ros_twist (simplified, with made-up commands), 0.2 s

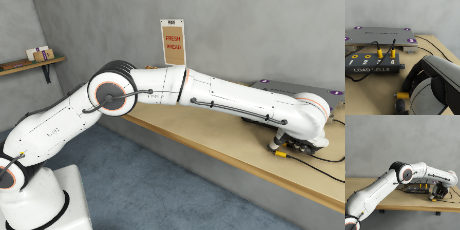R 814 -198 3, 1 51 -86, 100 -1 0, 15, tips 24 41 155, 24 93 157, 9 61 106, -14 57 94, -30 56 85. Camera 235 -638 475, 36 81 -45, 89 -45 -9

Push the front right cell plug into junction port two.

twist: {linear: {x: 0.000, y: -0.002, z: -0.018}, angular: {x: 0.00, y: 0.00, z: 0.00}}
gripper: {position: 0.015}
thumb: {thumb_x: 0.000, thumb_y: 0.000, thumb_z: 0.000}
index: {index_x: 0.000, index_y: 0.000, index_z: 0.000}
middle: {middle_x: 0.000, middle_y: 0.000, middle_z: 0.000}
ring: {ring_x: 0.000, ring_y: 0.000, ring_z: 0.000}
little: {little_x: 0.000, little_y: 0.000, little_z: 0.000}
